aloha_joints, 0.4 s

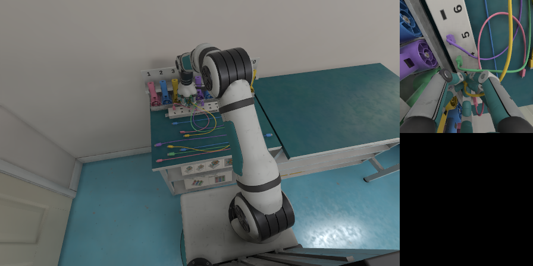R joints -11 45 78 0 57 -98, 687 124 68, 0 0 -100, -33 95 0, 9, tips 0 -14 145, 9 -3 143, 6 8 143, -7 11 145, -11 -3 144. Torso joints 622. Base. Head -10 56. Camera 13 175 756, 55 -10 -83, -17 -99 0
[-0.194, 0.786, 1.366, 0.001, 0.988, -1.708, 0.06, 0.000, -0.014, 0.145, 0.009, -0.003, 0.143, 0.006, 0.008, 0.143, -0.007, 0.011, 0.145, -0.011, -0.003, 0.144, 0.622, 0.000, 0.000, 0.000, -0.172, 0.973]

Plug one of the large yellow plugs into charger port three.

[-0.194, 0.797, 1.370, 0.001, 0.972, -1.709, 0.00, 0.000, -0.002, 0.138, -0.004, 0.002, 0.134, -0.002, -0.003, 0.134, 0.003, -0.004, 0.133, 0.005, 0.002, 0.134, 0.622, 0.000, 0.000, 0.000, -0.172, 0.973]
